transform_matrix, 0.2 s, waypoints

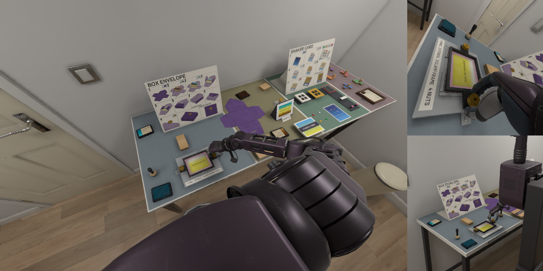R 352 -232 37, 0 -1 -100, 66 75 -1, 25, tips 12 20 104, 20 58 105, 5 58 106, -8 34 55, -18 33 50. Base. Head -29 57. Camera 112 -37 712, 47 -26 -84, -48 -88 0
matrix: -0.753 0.658 -0.004 0.352 0.658 0.753 -0.012 -0.232 -0.005 -0.012 -1.000 0.037; gripper: 0.025; thumb: 0.012 0.020 0.104; index: 0.020 0.058 0.105; middle: 0.005 0.058 0.106; ring: -0.008 0.034 0.055; little: -0.018 0.033 0.050
base: 0.000 0.000 0.000
head: -0.497 1.000

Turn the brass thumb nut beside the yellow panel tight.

matrix: -0.970 0.245 -0.007 0.353 0.245 0.970 -0.010 -0.234 0.004 -0.011 -1.000 0.038; gripper: 0.020; thumb: 0.012 0.024 0.104; index: 0.020 0.054 0.105; middle: 0.005 0.057 0.106; ring: -0.008 0.034 0.054
